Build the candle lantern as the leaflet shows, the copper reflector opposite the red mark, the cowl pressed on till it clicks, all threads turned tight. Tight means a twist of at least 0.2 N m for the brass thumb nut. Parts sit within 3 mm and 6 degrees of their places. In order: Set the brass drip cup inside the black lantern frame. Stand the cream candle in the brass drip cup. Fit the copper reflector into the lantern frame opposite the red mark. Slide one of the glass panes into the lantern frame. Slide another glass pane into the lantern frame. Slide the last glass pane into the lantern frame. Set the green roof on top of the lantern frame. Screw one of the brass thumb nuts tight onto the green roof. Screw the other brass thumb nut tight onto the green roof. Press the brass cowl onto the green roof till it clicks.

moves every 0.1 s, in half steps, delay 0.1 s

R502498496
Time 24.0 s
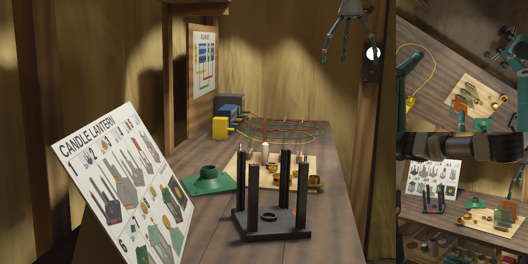C513 R631519608500600500478500402175t500404700i583548700m417548700e721444589

R498500490t500506500i495497500m505497500
R493506481t500512500i490494500m510494500
R481516462500498500500t500512500i490494500m510494500
R468528441498496499500t500511500i491495500m509495500
R459538423497494501500t500511500i490495500m510495500
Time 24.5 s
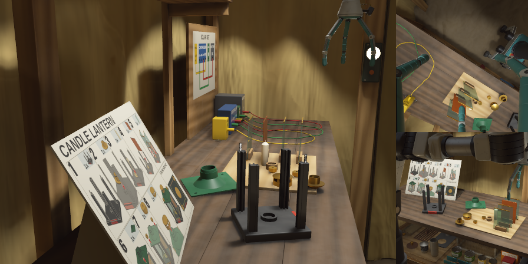C513 R629521604500600500479500402154t500417700i572542700m428542700e721444589

R455544414497494501500t500511500i491495500m509495500
R453546409497494501500t500511500i491495500m509495500
R453546409497494501500t500511500i491494500m509494500
R451546408497494501500t500511500i491494500m509494500
R451546408496494500500t500511500i490494500m510494500
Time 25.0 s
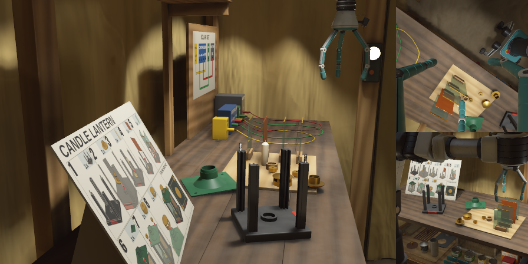C513 R619531586500600498483498401118t500436700i557533700m443533700e711448593

R451546408496494500500t500511500i490495500m510495500
R453546409497494501500t500511500i490495500m510495500
R454546407497494501500t500512500i490494500m510494500
R454546407496494503500t500512500i490494500m510494500
R453546409496494503500t500512500i490494500m510494500
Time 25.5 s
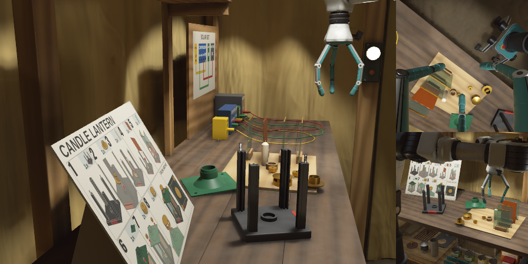C513 R608542566501600496488496401082t500455700i542524700m458524700e696458597

R453546409497494501500t500512500i489494500m511494500
R453548409497494501500t500512500i489494500m511494500e424556497
R453550409497494501500t500506500i490494500m510494500e424556492
R454554411496496503500t500504500i495497500m505497500e426556487
R456558415497496501500t500506499i495497499m505497499e428558483
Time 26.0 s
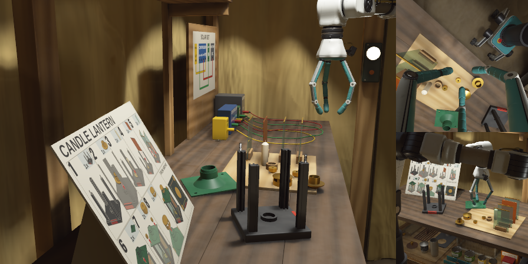C513 R598553546500600493493494400046t500471700i525515700m475515700e678472597

R459566418497496501500t500501500i499499500m501499500
R460570421497494501500
R463576425497494501500
R464576427
R465576430496496503500
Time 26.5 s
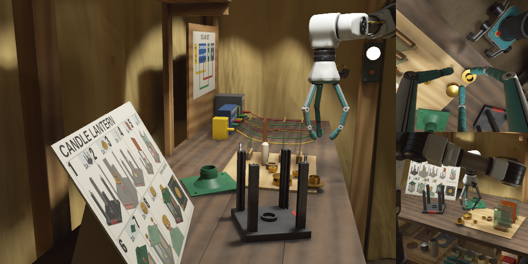C513 R589569529501600491496491400042t500472700i524513700m476513700e661486592

R466574433496496503500
R471562444
R480546457499498502500
R488526474
R495512487
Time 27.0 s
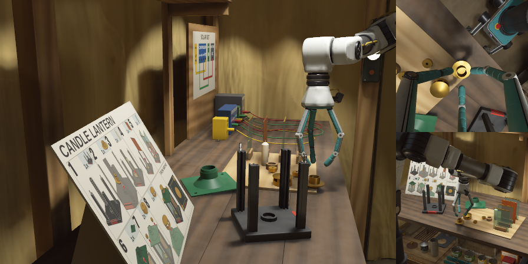C513 R582583517501599490499490401042t500472700i524513700m476513700e651498584

hold
hold
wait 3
R502496496
R503494495
hold
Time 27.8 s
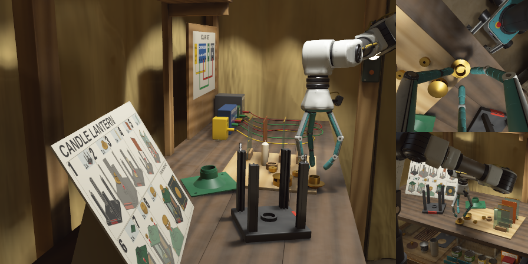C513 R582584516500599489499489401042t500472700i524513700m476513700e650499583

hold
hold
R500506500500498500500
R501516503
R501532503
R502542501t500504500i497498500m503499500
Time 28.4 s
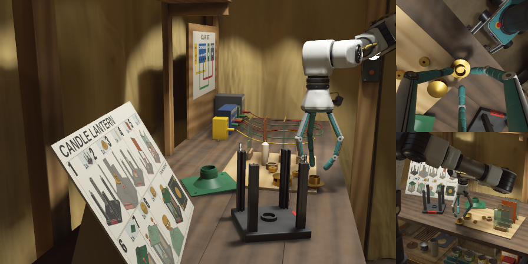C513 R582585516500599489499489401042t500472700i524513700m476513700e650499583

R501540498t500506500i495497500m505497500
R502530496t500506500i495497500m505497500
R502516496t500506500i495497500m505497500
Rt500506500i495497500m505497500
Rt500506500i495497500m501500500
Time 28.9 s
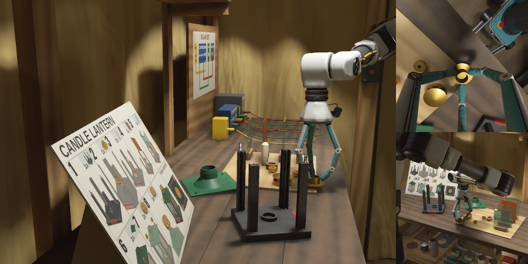C513 R582592517500599489500489401029t500480700i518510700m481511700e651502581

Rt500504499i494497498m506497498
Rt500511496i485492494m516491494
Rt500514494i482490492m520488492
Rt500513495
hold
Rm519490493
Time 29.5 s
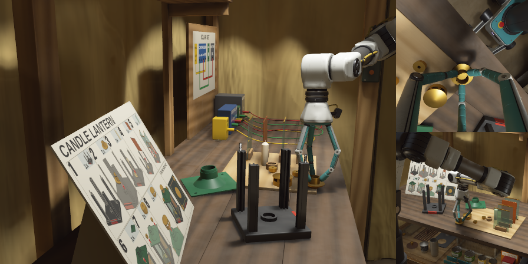C513 R582593517500599489500489401024t500483699i516509699m482510699e651502581

R501496498
R500486496
R498470495
R492448485
R483430474500498500500i482492493e474476503
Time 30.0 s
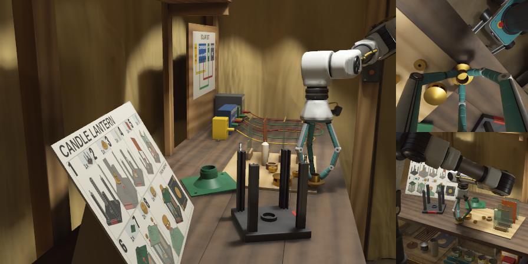C513 R581590516500599489500489401024t500484699i516508699m483510700e651502581

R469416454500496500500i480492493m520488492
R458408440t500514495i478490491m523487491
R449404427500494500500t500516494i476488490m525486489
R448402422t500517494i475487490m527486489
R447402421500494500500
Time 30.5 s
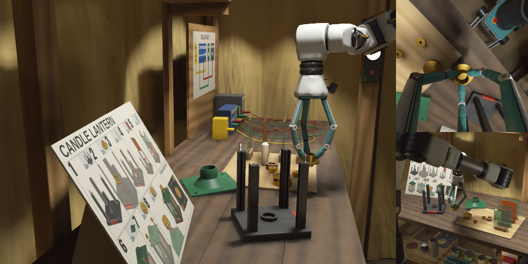C513 R573572505500599489502489401023t500484698i516509699m483510699e640498578

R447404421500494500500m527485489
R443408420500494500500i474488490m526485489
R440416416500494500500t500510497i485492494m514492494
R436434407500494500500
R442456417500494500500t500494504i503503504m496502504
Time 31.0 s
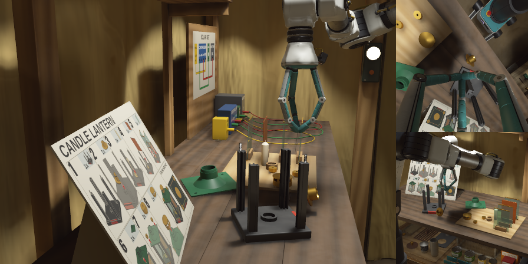C513 R561553488501599489507489401000t500495695i504502696m496502695e621494566

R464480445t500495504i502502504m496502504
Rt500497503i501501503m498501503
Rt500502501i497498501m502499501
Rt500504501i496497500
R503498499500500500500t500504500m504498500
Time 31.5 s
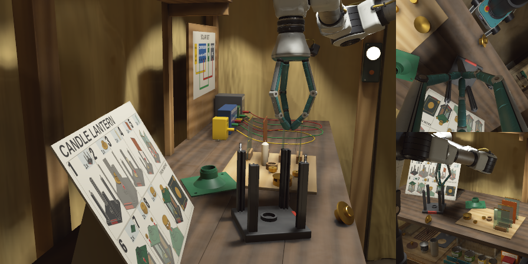C513 R555549479501599489509489401002t500492699i505503700m494504699e611492557

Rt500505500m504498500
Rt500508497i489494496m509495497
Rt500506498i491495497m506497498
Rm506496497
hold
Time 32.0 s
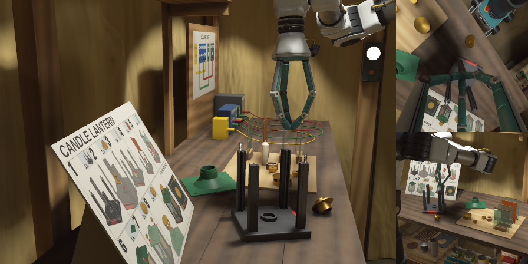C513 R555549479501599489509489401000t500494700i504503701m495503700e611492557

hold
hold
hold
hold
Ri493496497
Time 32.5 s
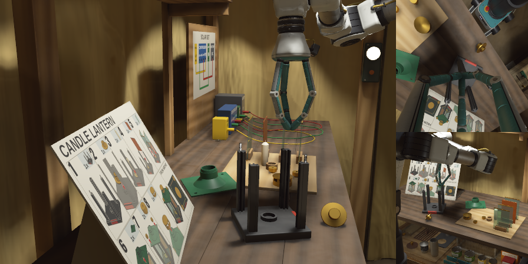C513 R555549479501599489509489401000t500494700i504503701m495503700e611492557

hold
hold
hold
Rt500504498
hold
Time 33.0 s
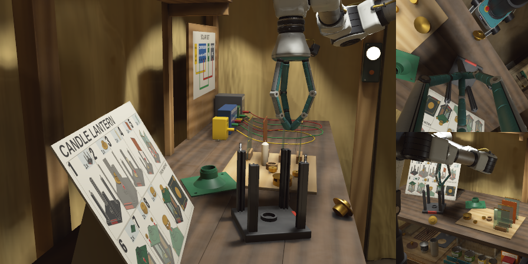C513 R555549479501599489509489401000t500494700i504503701m495503700e611492557

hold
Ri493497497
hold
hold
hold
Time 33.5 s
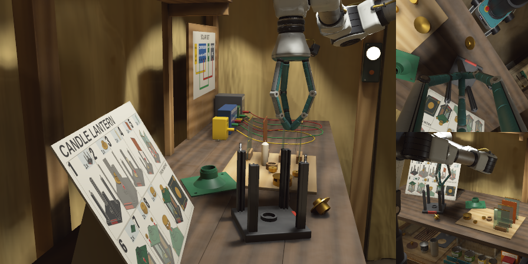C513 R555549479501599489509489401000t500494699i504503700m495502700e611492557

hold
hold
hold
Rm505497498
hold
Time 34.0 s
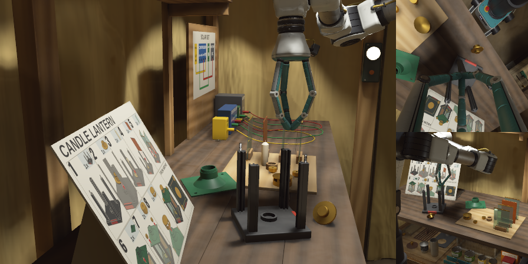C513 R555549479501599489509489401000t500494699i504503700m495502700e611492557

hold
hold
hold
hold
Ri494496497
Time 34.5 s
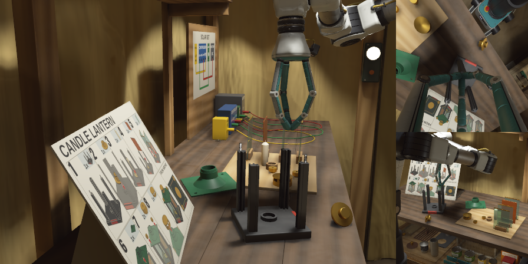C513 R555549479501599489509489401000t500494699i504503700m494503700e611492557

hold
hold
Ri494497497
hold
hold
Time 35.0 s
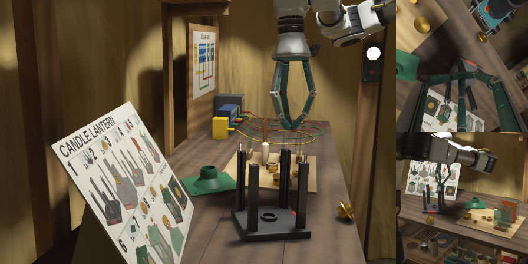C513 R555549479501599489509489401000t500494699i504503700m495503700e611492557

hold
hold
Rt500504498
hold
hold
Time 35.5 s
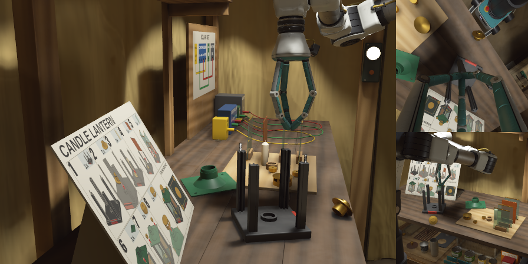C513 R555549479501599489509489401000t500494699i504503700m495503700e611492557

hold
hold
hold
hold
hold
